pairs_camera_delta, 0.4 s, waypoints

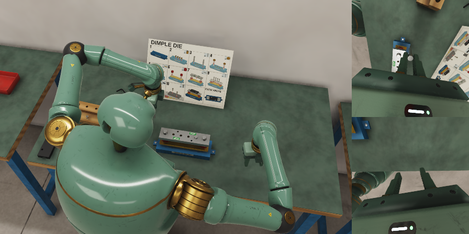R 311 184 1350, 0 61 79, 100 -2 2, 49. L -96 -38 1461, -2 61 79, 21 -77 60, 15. Base. Camera 1352, 0 -61 -79

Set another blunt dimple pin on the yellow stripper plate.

R: position x=+0 y=+0 z=+0 rotation rx=+0.0 ry=+0.0 rz=+0.0 | L: position x=+146 y=+66 z=-26 rotation rx=+0.0 ry=-0.4 rz=-1.4 grip=-15 | base forward=+0 left=+0 turn_left=+0.0
